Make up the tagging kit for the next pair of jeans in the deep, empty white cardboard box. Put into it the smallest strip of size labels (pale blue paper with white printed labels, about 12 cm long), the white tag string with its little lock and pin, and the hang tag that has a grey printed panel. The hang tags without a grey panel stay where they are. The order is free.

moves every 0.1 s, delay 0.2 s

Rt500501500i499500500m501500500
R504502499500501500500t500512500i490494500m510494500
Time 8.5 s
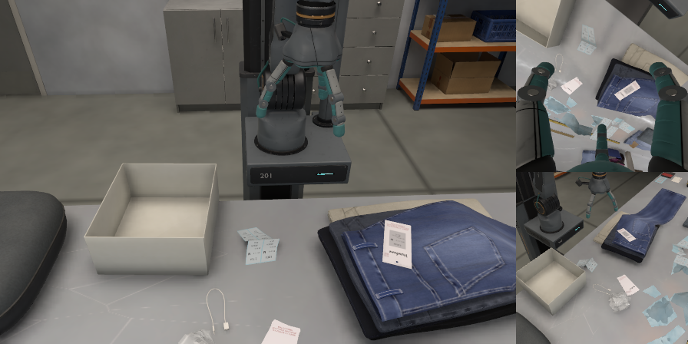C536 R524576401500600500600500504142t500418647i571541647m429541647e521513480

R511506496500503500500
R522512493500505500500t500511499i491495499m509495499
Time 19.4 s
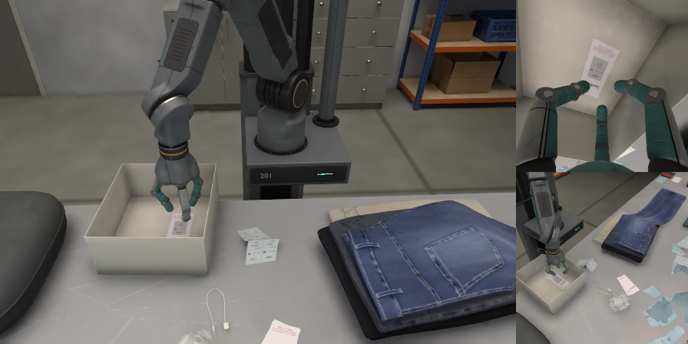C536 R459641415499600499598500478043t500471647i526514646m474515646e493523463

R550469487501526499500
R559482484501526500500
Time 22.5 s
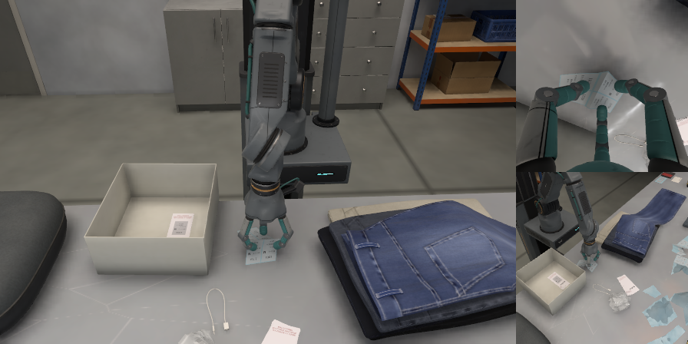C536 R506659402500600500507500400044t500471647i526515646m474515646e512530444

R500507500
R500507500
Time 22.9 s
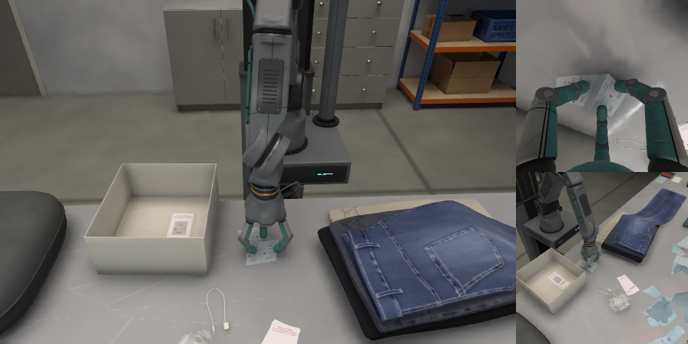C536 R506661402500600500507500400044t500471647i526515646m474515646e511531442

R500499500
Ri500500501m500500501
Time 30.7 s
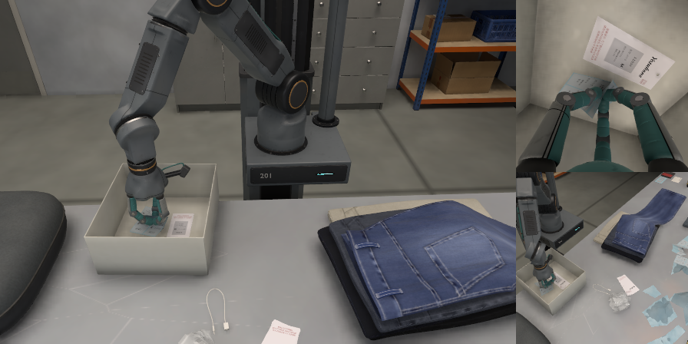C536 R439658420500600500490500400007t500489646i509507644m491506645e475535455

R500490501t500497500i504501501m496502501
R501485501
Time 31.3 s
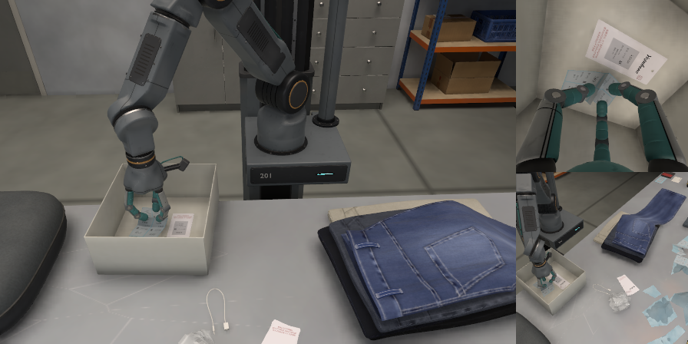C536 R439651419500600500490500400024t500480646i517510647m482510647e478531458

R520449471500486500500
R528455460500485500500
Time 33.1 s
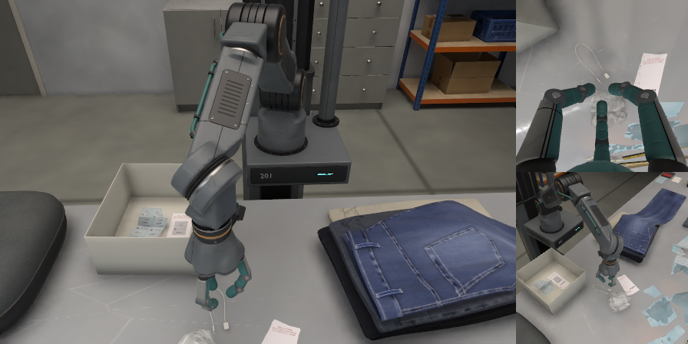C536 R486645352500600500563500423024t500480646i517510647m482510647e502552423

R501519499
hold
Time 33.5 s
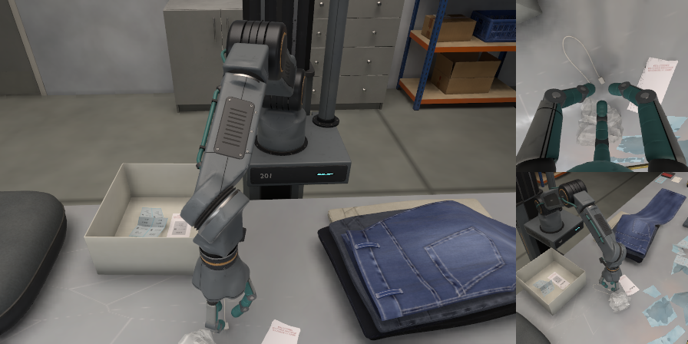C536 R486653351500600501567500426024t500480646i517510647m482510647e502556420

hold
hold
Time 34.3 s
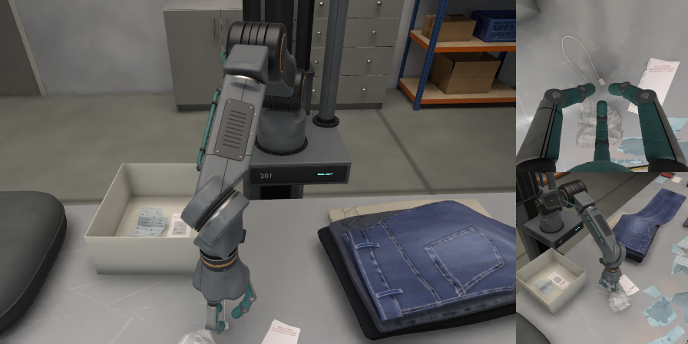C536 R487653351500600501567500426024t500480646i517510647m482510647e502556420

R500505502
R501512503499500500500
R501518504
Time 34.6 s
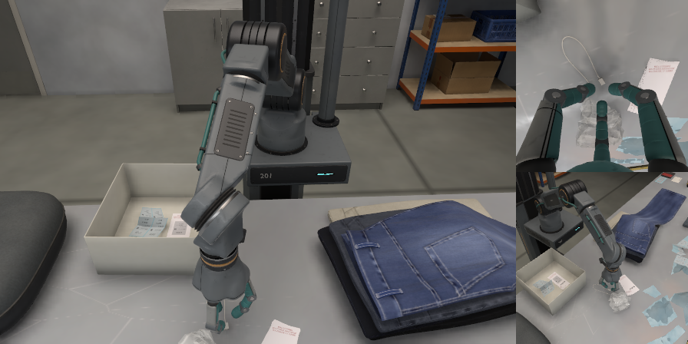C536 R487653351500600501567500426024t500480646i517510647m482510647e502556420

R501520503
R501518503
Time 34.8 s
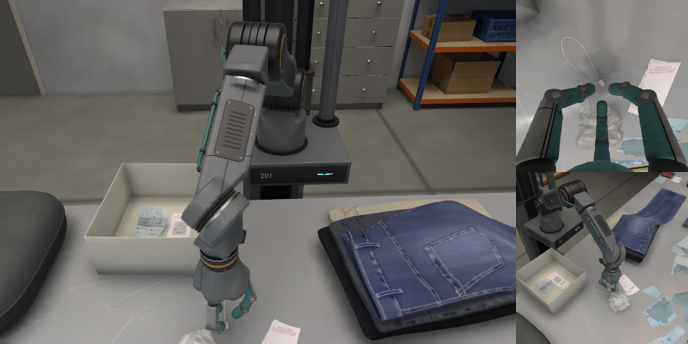C536 R487655351500600500567500426024t500480646i517510647m482510647e502557419

R501514502
R500509501
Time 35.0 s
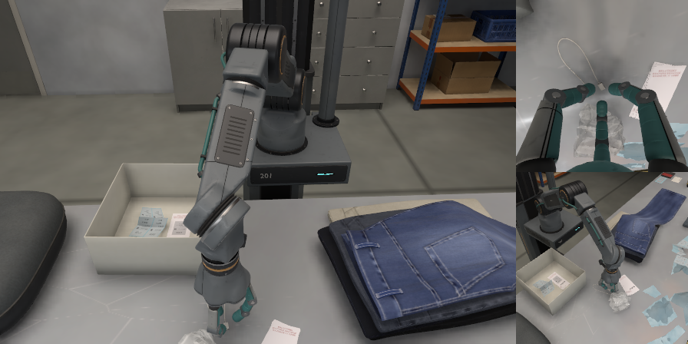C536 R487659352500600500567500426024t500480646i517510647m482510647e502558419

hold
hold
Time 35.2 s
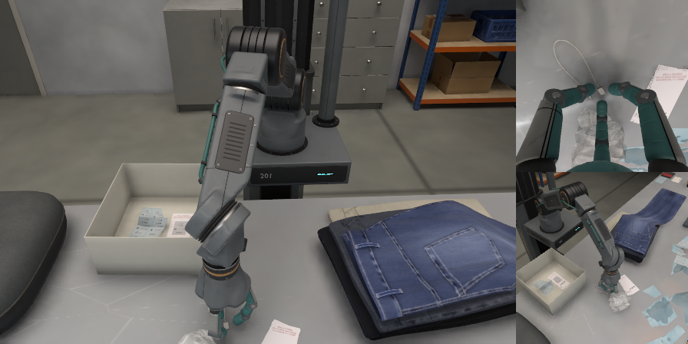C536 R487661352500600500567500426024t500480646i517510647m482510647e502559418

R500500501
hold
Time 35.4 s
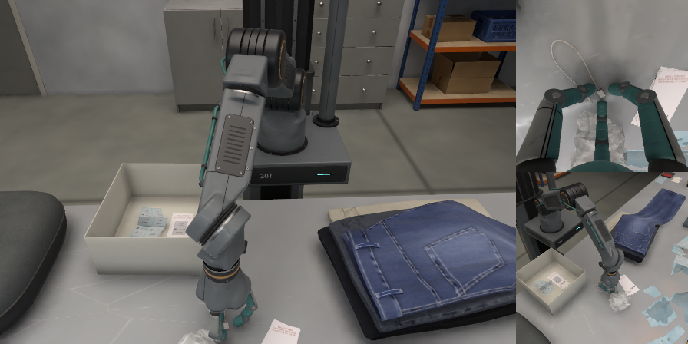C536 R487662352500600500567500426024t500480646i517510646m482510647e501559418

hold
Rt500504500i496498500m504498500
hold
Rt500504500i496498500m504498500
Rt500504500i496498500m504498500
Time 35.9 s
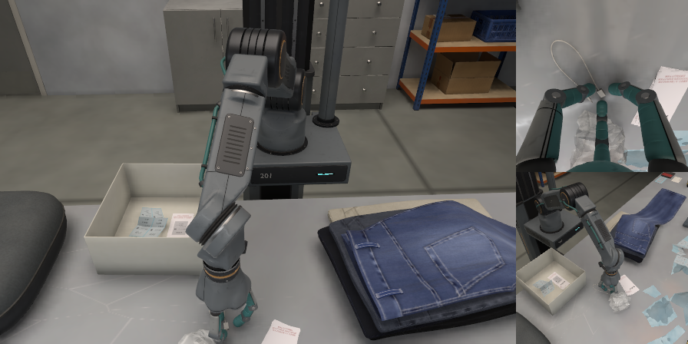C536 R487662352500600500567500426021t500482646i516509647m484509647e502559418

Rt500504500i496498500m504498500
Rt500504500i496498500m504498500
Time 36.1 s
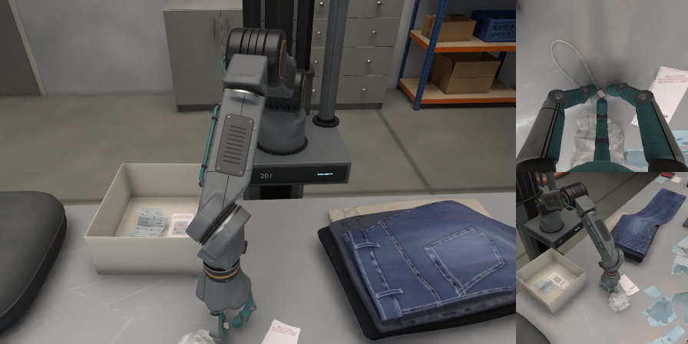C536 R487662352500600500567500426016t500484646i514508646m486508646e502559418

Rt500499500i496498500m500499500
Rt500499500i496497500m499500500
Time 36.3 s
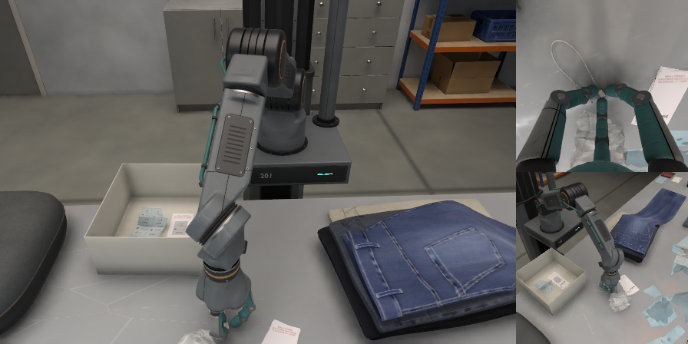C536 R487662352500600500567500426012t500486647i511507647m488507647e502559418

Ri496497500
Ri498499500
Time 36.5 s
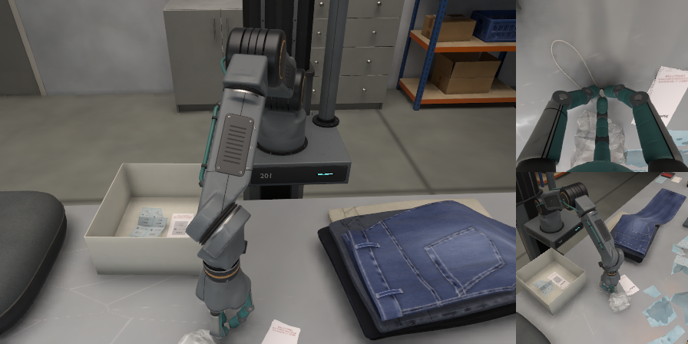C536 R487662352500600500567500426010t500486647i509506647m488507647e502559418

Rt500505498i495497497m507496497
Rt500506497i494496496m509495496
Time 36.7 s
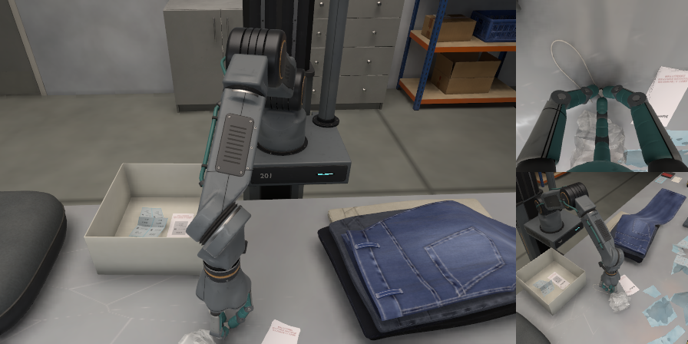C536 R487662352500600500567500426010t500485647i508504647m487507647e502559418

hold
R500498501t500505498i495497497m506496497
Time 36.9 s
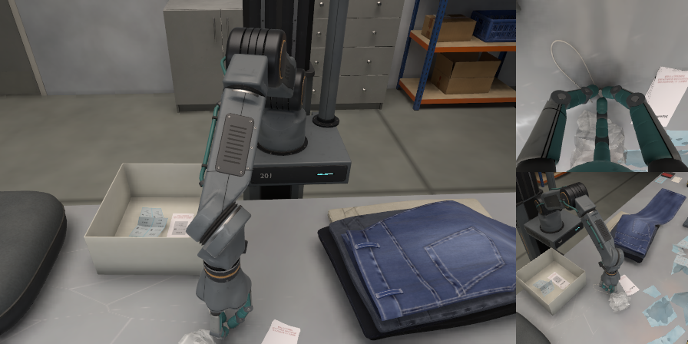C536 R487662352500600500567500426007t500486646i507504646m489507646e502559418

R500497501i496498497m505496497
R500493501t500504499i495497497m506496497
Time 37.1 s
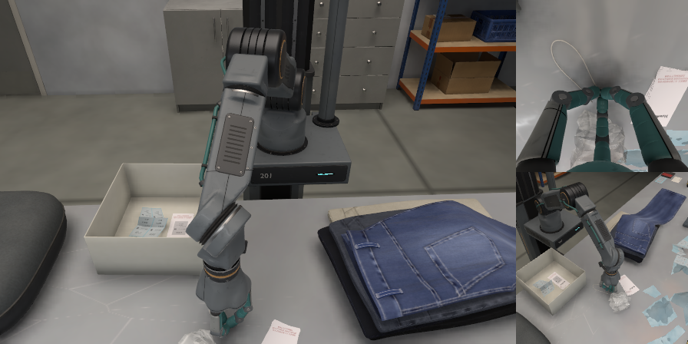C536 R487661352500600500567500426002t500489645i505502645m491506645e502559418

R500488501t500504498i494497496m507496496
R500482500t500505498i493496496m508496496
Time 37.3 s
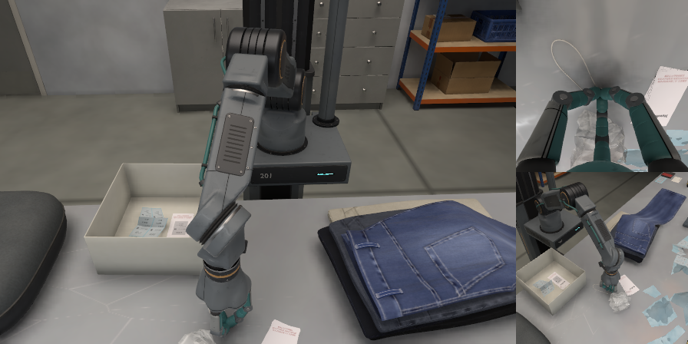C536 R487661352500600500567500426001t500490645i505502645m492505645e502558419

R500477501t500501500i499500500m501499500
R500475501t500504498i494497496m507496496
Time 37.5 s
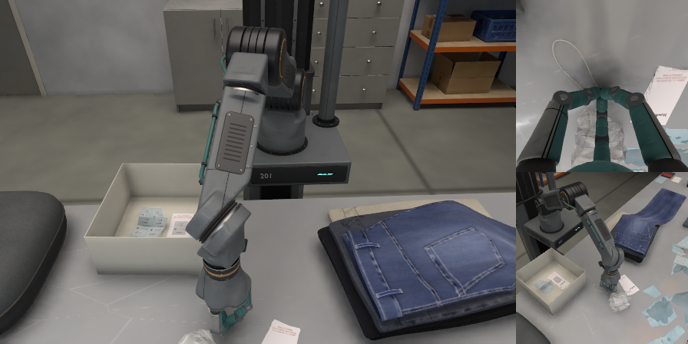C536 R487659352500600500567500426001t500490645i505502645m492505645e502557419

R499475501t500508496i488494493m512493493
R500482501t500509495i487493492m513493492
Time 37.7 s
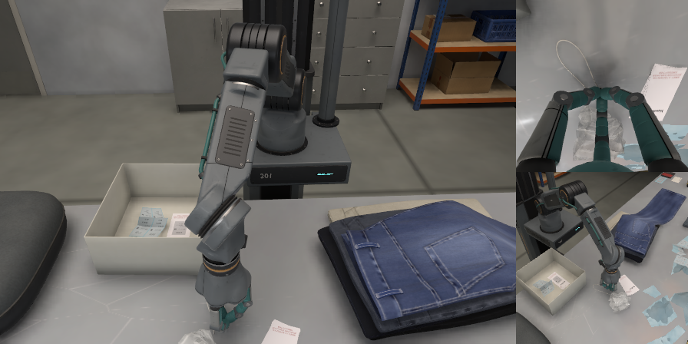C536 R487656352500600500567500426001t500490645i505502645m492504645e502556420

R500489500
Rt500510495
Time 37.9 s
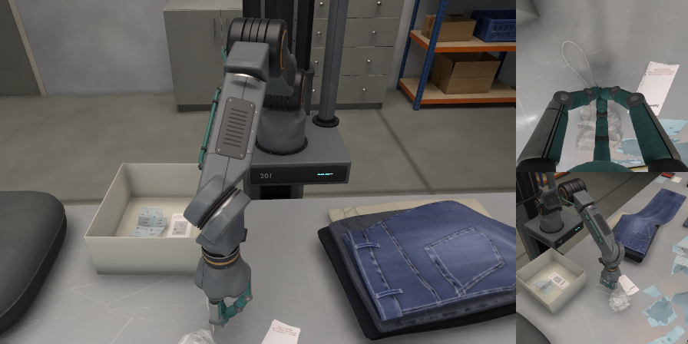C536 R487652352500600500567500426000t500490645i505502645m492504645e502554421

Ri487493491m513493491
Ri486493491m514492491
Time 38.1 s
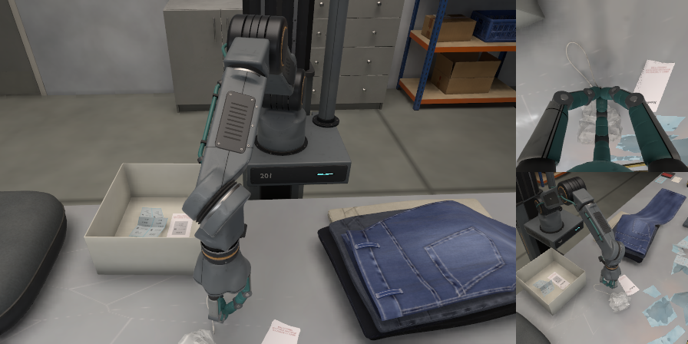C536 R487651352500600500567500426000t500490645i505502645m492504645e502554421

hold
R499497501
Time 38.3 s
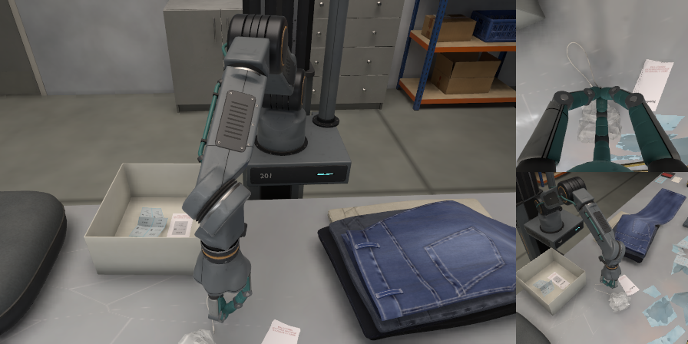C536 R487650352500600500567500426000t500490645i505502645m492504645e502554421

R498488503
R497476505
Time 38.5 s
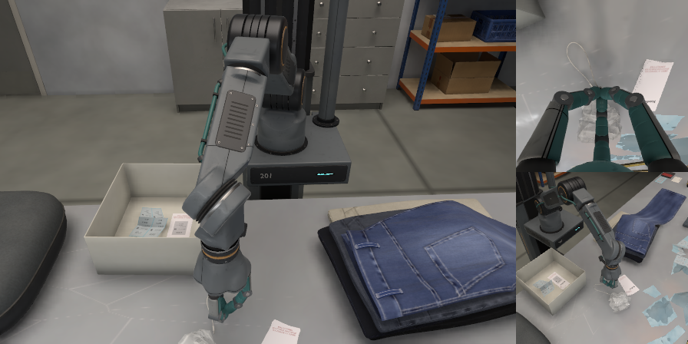C536 R487650352500600500567500426000t500490645i505502645m492504645e502554421

R496461507
R494449509
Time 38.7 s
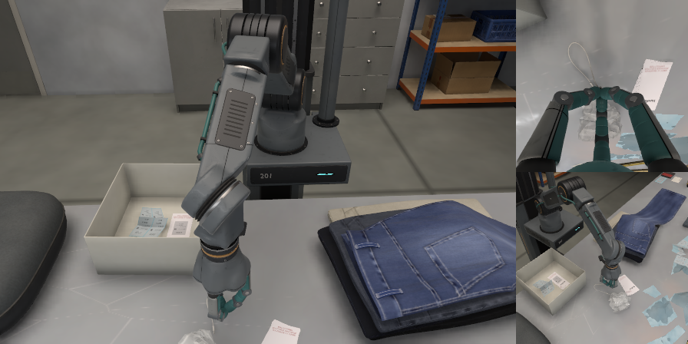C536 R487648352500600500567500426000t500490645i505502645m492504645e502552423

R493438510
R492433512
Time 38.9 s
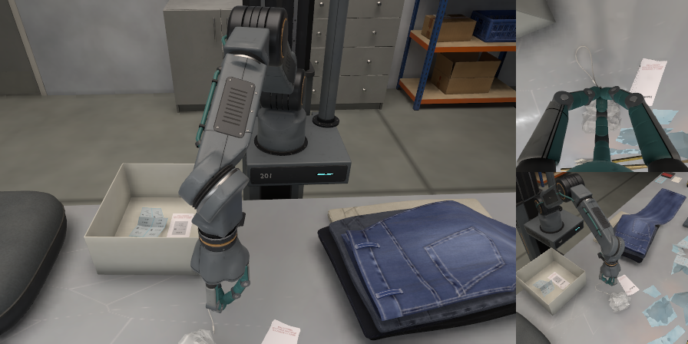C536 R486641353500600500567500426000t500490645i505502645m492504645e502549425

R491430514
R490430516
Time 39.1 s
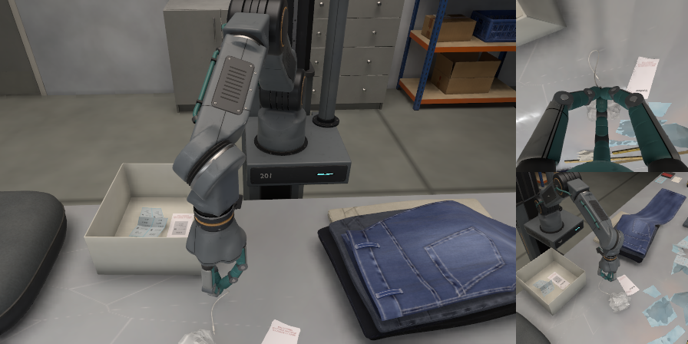C536 R485630355500600499567500426000t500490645i505502645m492504645e502545429

R487431520
R484433524
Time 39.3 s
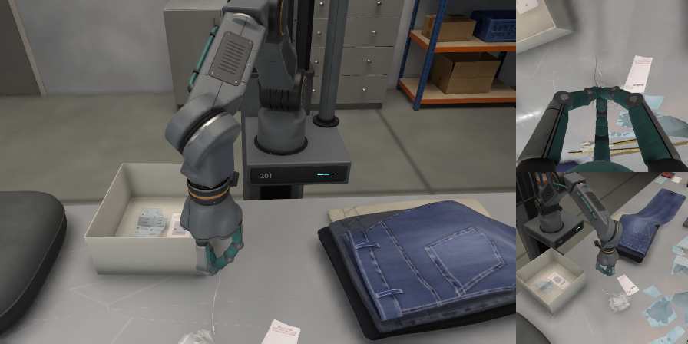C536 R483619357500600499567500426000t500490645i505502645m492504645e502541432

R481435528
R478438532
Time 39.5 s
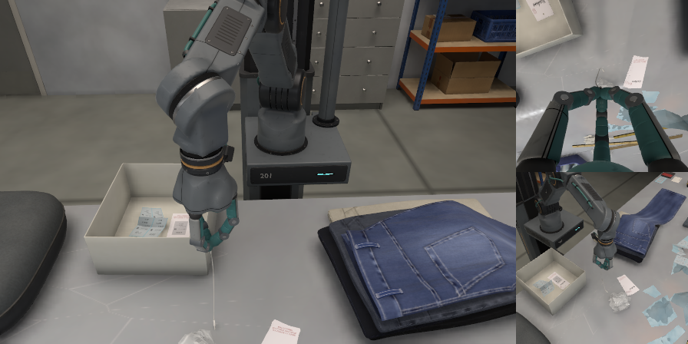C536 R481609361500600499567500426000t500490645i505502645m492504645e502537436

R476442536
R473446540
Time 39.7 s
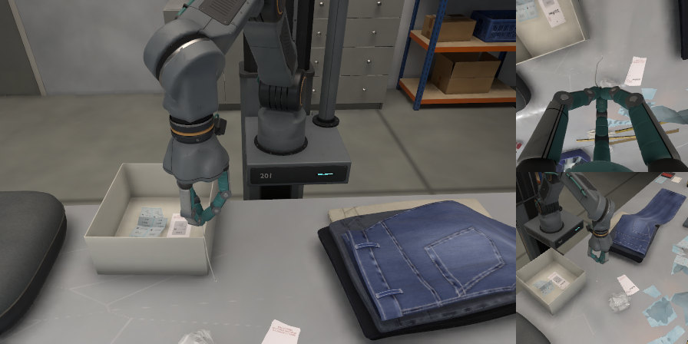C536 R478599365500600499567499426000t500490645i505502645m492504645e501534441

R470452545
R467458549
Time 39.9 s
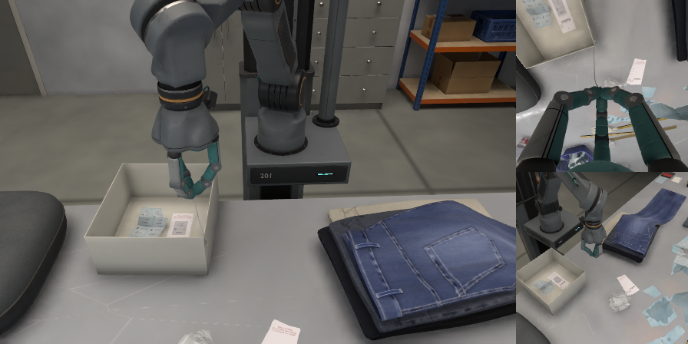C536 R474590371500600499567499426000t500490645i505502645m492504645e500530446

R465469553
R463479556
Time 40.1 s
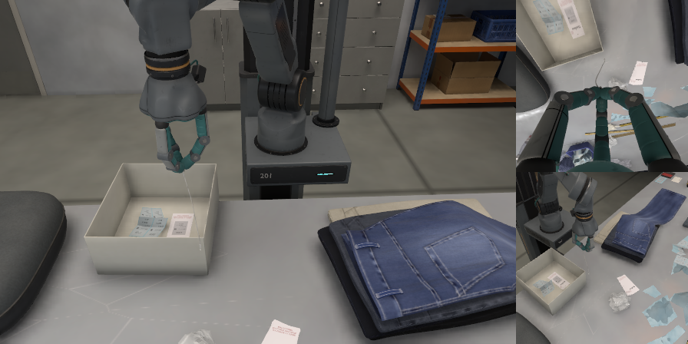C536 R469583379500600499567499426000t500490645i505502645m492504645e499527451

R462495557
R463511555
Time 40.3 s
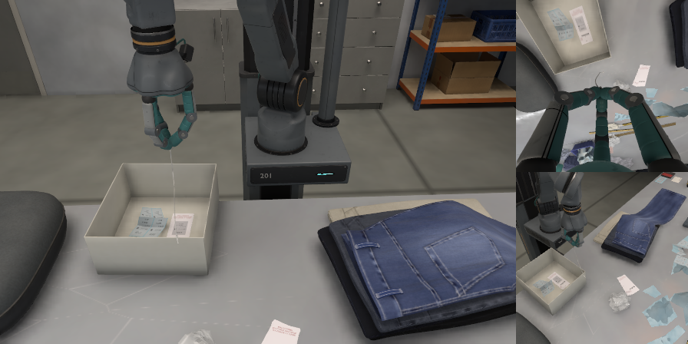C536 R463579387500600499567499426000t500490645i505502645m492504645e498524458

R470532545501500500500
R479549532
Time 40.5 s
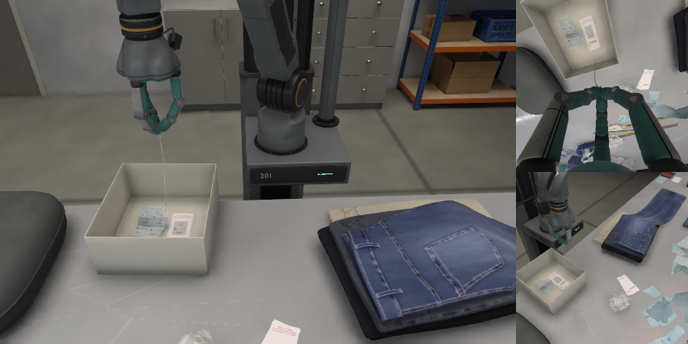C536 R457579396500600499567499426000t500490645i505502645m492504645e497521464

R489561518
R496568508
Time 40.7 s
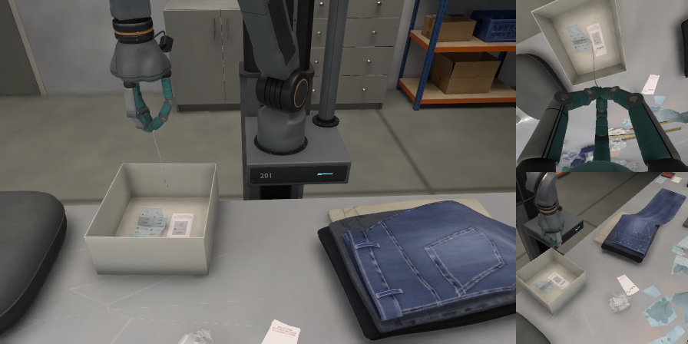C536 R452586402501600500567499426000t500490645i505502645m492504645e497520467

R500570502
R502571500
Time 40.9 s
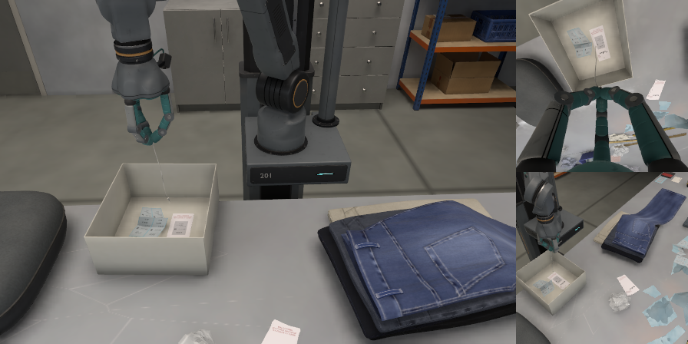C536 R451597404501600500567500426000t500490645i505502645m492504645e496520467

R503571499
R504572498
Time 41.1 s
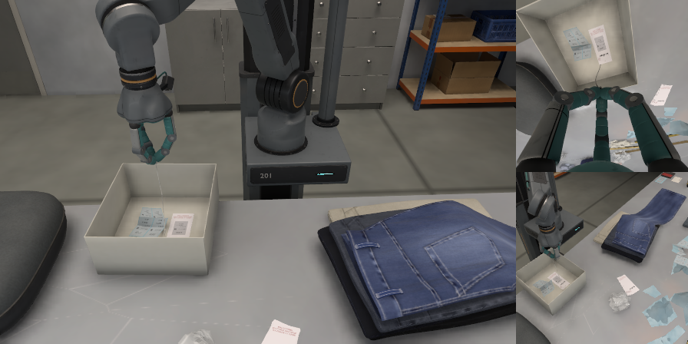C536 R451608404500600500567500426000t500490645i505502645m492504645e494521465

R505571498
R505571499
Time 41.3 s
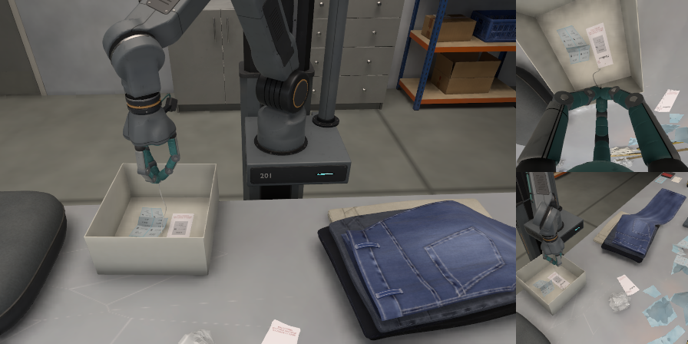C536 R452620404500600500567500426000t500490645i505502645m492504645e492523462

R504570499
R504568500
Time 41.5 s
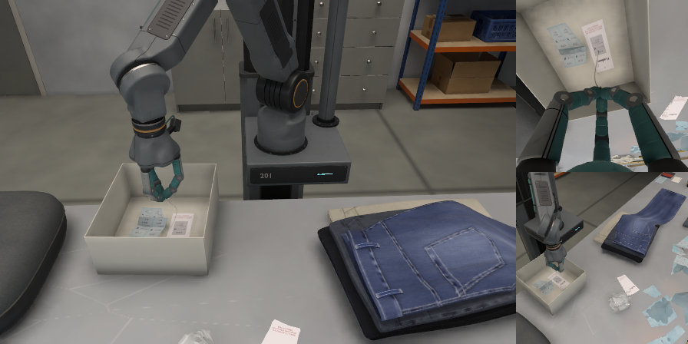C536 R453631403500600500567500426000t500490645i505502645m492504645e490526458

R503562500
R503553500
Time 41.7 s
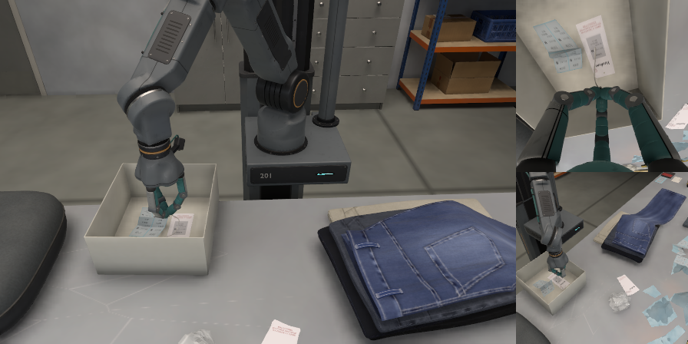C536 R453642403500600500567500426000t500490645i505502645m492504645e487530453

R502541500
R501529500
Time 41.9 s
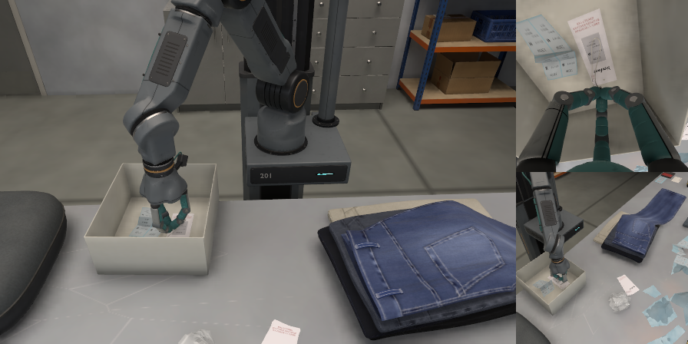C536 R454652403500600500567500426000t500490645i505502645m492504645e485533449

R501517501
R500508500
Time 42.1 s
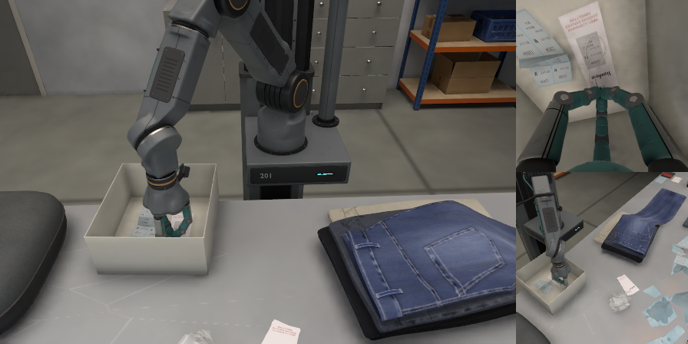C536 R454657403500600500567500426000t500490645i505502645m492504645e483536447

R500503500
hold
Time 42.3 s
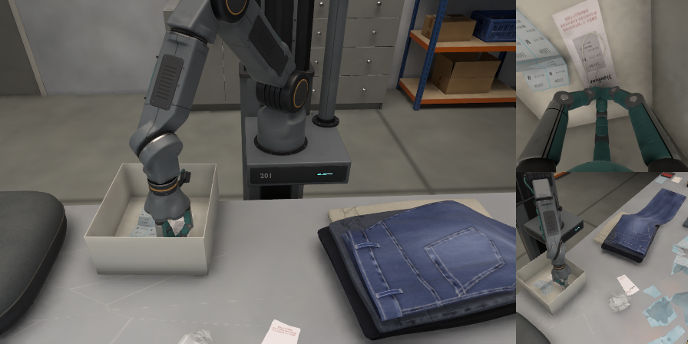C536 R454659403500600500567500426000t500490645i505502645m492504645e482537446

hold
hold
